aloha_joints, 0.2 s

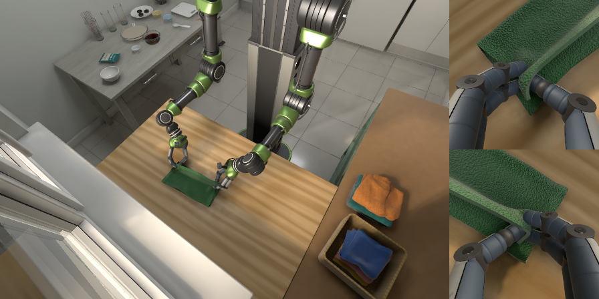R joints 8 -2 87 48 -85 17, 545 -149 834, 67 31 -67, 59 -77 24, 0, tips 0 -6 143, 12 8 145, -12 7 145. L joints -3 -5 89 48 -77 23, 526 76 832, 67 -32 -67, -61 -76 -24, 0, tips 0 7 143, 12 -6 145, -12 -6 145. Torso joints 707. Base. Camera 820 407 1833, -40 -35 -85, -57 82 -7
[-0.056, -0.093, 1.561, 0.843, -1.340, 0.408, 0.00, 0.000, 0.007, 0.143, 0.012, -0.006, 0.145, -0.012, -0.006, 0.145, 0.143, -0.042, 1.513, 0.841, -1.476, 0.292, 0.00, 0.000, -0.006, 0.143, 0.012, 0.008, 0.145, -0.012, 0.007, 0.145, 0.707, 0.000, 0.000, 0.000]

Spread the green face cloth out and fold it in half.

[-0.045, -0.088, 1.560, 0.843, -1.351, 0.404, 0.09, 0.000, 0.016, 0.146, 0.012, -0.015, 0.146, -0.012, -0.015, 0.147, 0.153, -0.034, 1.509, 0.841, -1.486, 0.288, 0.09, 0.000, -0.016, 0.146, 0.012, 0.015, 0.147, -0.012, 0.015, 0.147, 0.707, 0.000, 0.000, 0.000]
